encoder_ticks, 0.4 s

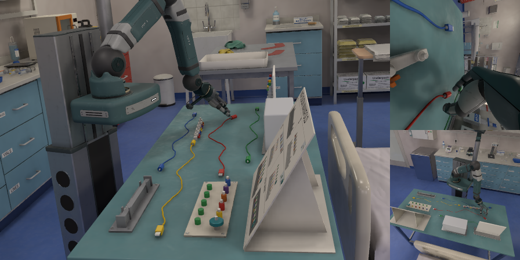R joints -70 46 123 -43 -57, 261 505 36, 63 26 -74, -38 92 0, 23, tips 15 21 125, 15 73 125, 6 44 74. Torso joints 699. Base. Camera 1035 -1273 554, -45 85 -29, 89 44 -8
1247,2570,3452,1557,1401,23,15,21,125,15,73,125,6,44,74,699,0,0,2048

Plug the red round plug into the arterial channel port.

1246,2612,3383,1616,1349,22,15,21,125,15,72,125,6,44,74,699,0,0,2048
